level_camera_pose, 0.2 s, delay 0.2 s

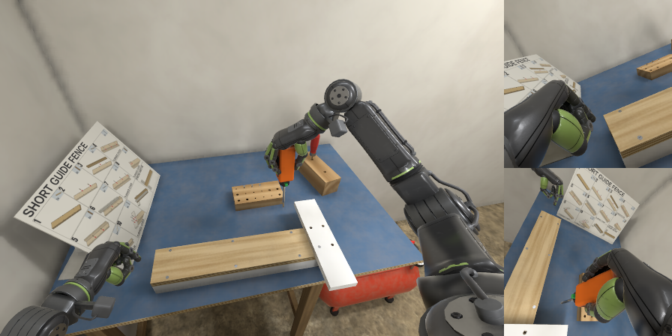R 87 390 476, 0 100 -5, -99 0 15, 32, tips -4 20 122, 20 63 124, 4 72 125, -12 77 121, -28 69 110. L -286 541 311, 28 83 48, 16 46 -88, 0, tips 21 -44 80, 17 -48 124, 6 -44 75, -10 -40 66, -22 -38 59. Base. Camera 1449, 0 63 78, 100 0 0
R522598369500600495401500515032t500500500i500500500m500500500r500500500l500500500 L428635328528583548516546412000t500500500i500500500m500500500r500500500l500500500 B500500500

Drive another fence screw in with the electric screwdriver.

R506597389499600496403500525017t513548481i499479491m501484494r500494499l501499500 Li499500500m500501500l501500501
